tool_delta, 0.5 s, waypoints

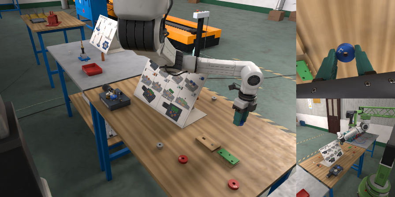R 418 607 796, 1 100 1, 82 -1 57, 38. Base. Camera 695, 0 52 85, 100 0 0

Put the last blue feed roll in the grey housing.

R590349482501500503490
